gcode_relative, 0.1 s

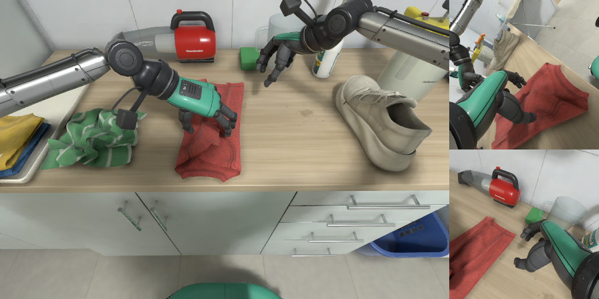R 628 -105 967, -6 41 -91, 99 14 0, 50, tips 15 14 124, 24 79 125, 7 79 126, -10 40 66, -21 39 59. L 466 37 930, 20 -10 -97, 8 99 -9, 72, tips 15 -4 125, 24 -91 126, 6 -91 125, -10 -41 64, -22 -40 58. Base. Head 0 46. Camera 130 0 1294, 61 0 -80, 0 -100 0

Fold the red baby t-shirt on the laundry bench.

T1 G91 G1 X0.0 Y0.0 Z0.0 A0.0 B0.0 C0.0 S50.3
T2 G91 G1 X0.0 Y0.0 Z0.0 A0.0 B0.0 C0.0 S80.5
T2 M100 (middle) -0.5 1.1 0.1
